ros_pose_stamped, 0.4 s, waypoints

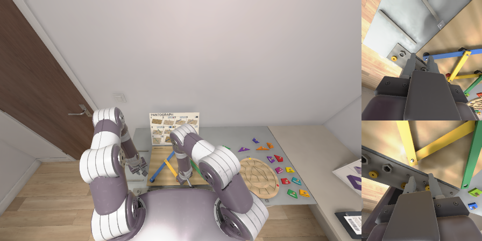R 270 -27 75, 0 1 -100, 60 -80 0, 36. L 321 257 129, 1 0 -100, 56 -83 0, 32. Base. Camera 22 0 956, 67 -1 -74, -2 -100 0
right_pose: {position: {x: 0.2698, y: -0.0272, z: 0.0745}, orientation: {x: -0.949, y: -0.317, z: -0.003, w: 0.002}}
right_gripper: {position: 0.0358}
left_pose: {position: {x: 0.3208, y: 0.2572, z: 0.1293}, orientation: {x: -0.956, y: -0.294, z: -0.003, w: 0.001}}
left_gripper: {position: 0.0323}
base: {forward: 0.0000, left: 0.0000, turn_left: 0.000}

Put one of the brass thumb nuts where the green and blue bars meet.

right_pose: {position: {x: 0.2097, y: -0.0873, z: 0.0440}, orientation: {x: -0.949, y: -0.316, z: -0.001, w: 0.001}}
left_pose: {position: {x: 0.3206, y: 0.2570, z: 0.1292}, orientation: {x: -0.956, y: -0.293, z: -0.004, w: 0.000}}
base: {forward: 0.0001, left: -0.0001, turn_left: 0.000}
